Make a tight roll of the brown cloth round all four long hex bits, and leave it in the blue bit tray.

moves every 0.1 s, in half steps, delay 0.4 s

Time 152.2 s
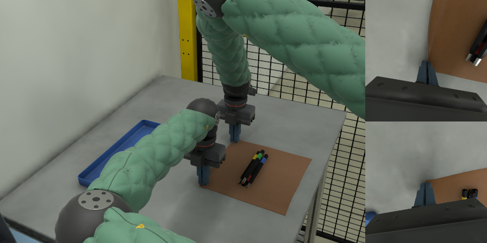C532 R531692520500600500587500451002e515546432 L504692470500600499587500451002e462613354

hold
R502500497
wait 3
R514478490 L514478490
R528454482 L527456484
R542434472 L539434475
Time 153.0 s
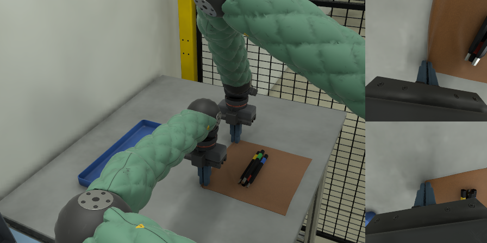C532 R531692520500600500587500451002e515546431 L504692470500600500587500451002e461613354

R552430467 L548430469502500501500
R563434462 L561434463
R572448458500502500500e526462488 L572448458
R580478454 L580478454
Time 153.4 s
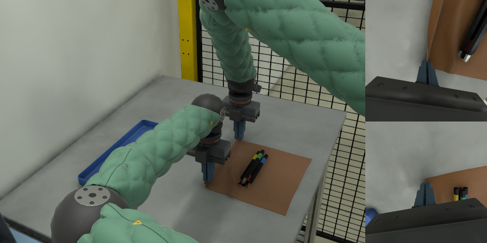C532 R535687518500600500587500451002e517542429 L508687468500600500587500451002e461611353

R582508453 L582510453
R568534460 L569536463
R549546467 L551546473
R531544477 L532546483
